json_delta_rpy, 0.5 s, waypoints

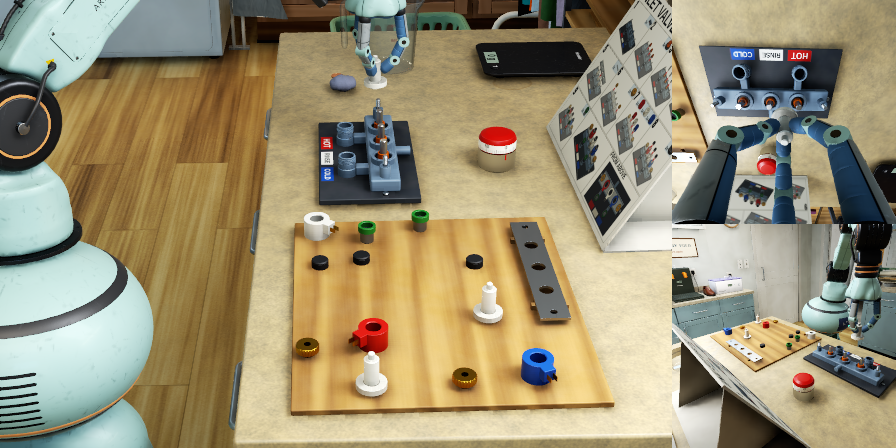R 392 -488 1028, 0 0 -100, 88 -48 0, 13, tips 0 -14 146, 14 7 147, -12 6 146. Base. Camera -1285 -414 1697, 87 0 -50, -1 -100 -2

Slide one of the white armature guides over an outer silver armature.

{"arm": {"position": {"x": 28.6, "y": -8.3, "z": -40.4}, "rotation": {"roll": -0.2, "pitch": -0.5, "yaw": 0.0}, "grip": 0.00, "thumb": {"thumb_x": 0.0, "thumb_y": 10.6, "thumb_z": -5.1}, "index": {"index_x": -14.9, "index_y": -7.1, "index_z": -8.0}, "middle": {"middle_x": 14.0, "middle_y": -6.0, "middle_z": -7.0}}}
